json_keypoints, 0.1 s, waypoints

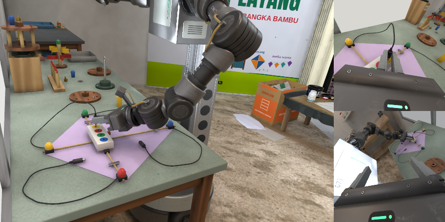R 328 -86 429, -9 91 -41, 91 -9 -41, 110. L 494 405 63, 66 -67 -34, -71 -70 0, 12. Camera 599 1159 431, -38 -83 -40, -92 39 8
{"right": {"points": [338.3, -194.6, 478.3, 268.6, -79.6, 455.5, 386.7, -91.9, 402.6]}, "left": {"points": [415.0, 485.7, 103.7, 482.8, 394.1, 63.0, 505.3, 416.2, 63.0]}}

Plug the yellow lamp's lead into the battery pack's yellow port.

{"right": {"points": [338.1, -194.7, 479.3, 268.3, -79.7, 456.5, 386.4, -92.0, 403.6]}, "left": {"points": [416.0, 485.2, 90.4, 486.9, 398.2, 46.9, 501.3, 412.1, 47.0]}}
